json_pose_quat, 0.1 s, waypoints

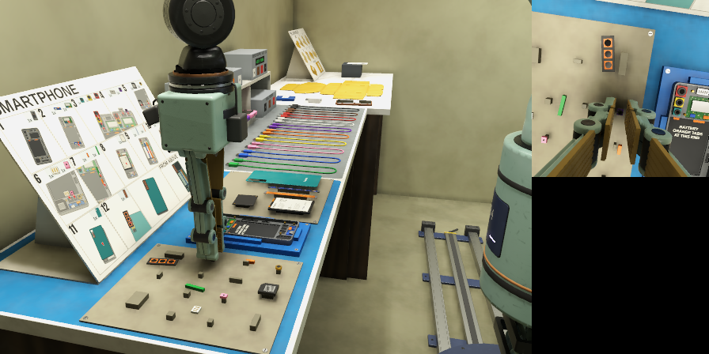R 624 383 838, 0 0 -100, 1 -100 0, 15. Camera 363 976 1181, 26 -90 -35, -96 -27 -1
{"arm": {"position": [0.624, 0.383, 0.838], "rotation": [0.001, 1.000, 0.007, 0.002], "gripper": 0.015}}

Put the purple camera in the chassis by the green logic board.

{"arm": {"position": [0.624, 0.383, 0.834]}}
